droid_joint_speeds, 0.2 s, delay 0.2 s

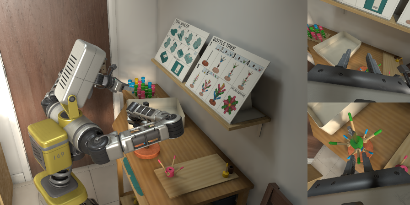R joints 103 28 -103 120 -114 66 71, 432 -10 192, 46 24 -86, 47 -88 0, 22. L joints 100 52 -74 136 -130 86 74, 462 142 377, 88 -12 -46, -13 -99 0, 46. Torso joints 395. Base. Camera -378 -1009 1047, 58 66 -47, 75 -66 1

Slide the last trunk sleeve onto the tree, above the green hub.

[0.23, 0.16, 0.21, 0.26, 0.32, 0.21, 0.02, 0.80, 0.00, 0.00, 0.00, 0.00, 0.00, 0.00, 0.00, 0.58, 0.000, 0.000, 0.000, 0.00]
